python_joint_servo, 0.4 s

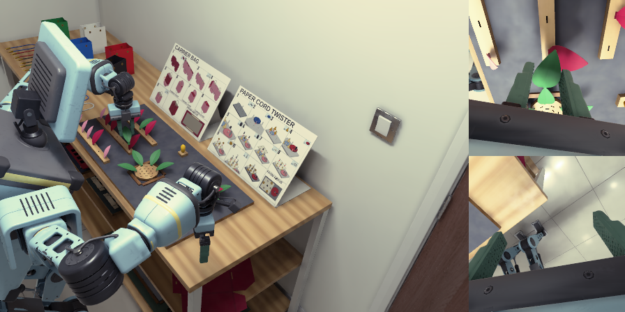R joints 30 116 19 103 118 -97 40, 420 -471 207, 0 0 -100, -35 -94 0, 110. L joints 147 44 -100 106 -74 90 -41, 504 208 115, 2 0 -100, 98 -21 2, 33. Torso joints 281. Base. Camera 14 -1089 1062, 50 62 -61, 82 -57 9
right.servo_j([0.527, 2.019, 0.331, 1.791, 2.060, -1.685, 0.696])
right.gripper.move(0.110)
left.servo_j([2.571, 0.769, -1.750, 1.858, -1.291, 1.579, -0.720])
left.gripper.move(0.033)
torso.move(0.281)
base.move(0.000, 0.000, 0.000)

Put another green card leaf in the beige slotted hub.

right.servo_j([0.526, 2.018, 0.330, 1.792, 2.059, -1.684, 0.697])
left.servo_j([2.623, 0.613, -1.799, 1.876, -1.231, 1.502, 0.221])
torso.move(0.282)
